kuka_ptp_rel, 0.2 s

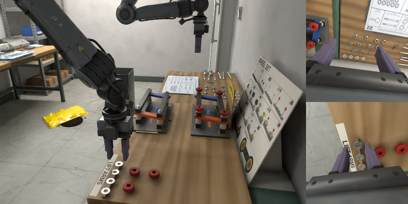R joints -46 42 -7 94 -26 -35 142, 76 -413 841, 0 0 -100, 100 1 0, 38. L joints -24 0 2 125 2 -101 -5, 292 261 1049, 0 0 -100, 0 100 0, 94. Torso joints 697. Base. Camera 298 -998 1267, -17 91 -38, 98 19 -1

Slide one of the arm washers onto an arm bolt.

R: PTP_REL {A1 2.80, A2 -1.55, A3 -1.63, A4 -4.33, A5 1.10, A6 1.26, A7 -2.36}
L: PTP_REL {A1 -0.05, A2 0.00, A3 -0.08, A4 -0.01, A5 0.00, A6 0.05, A7 0.07}
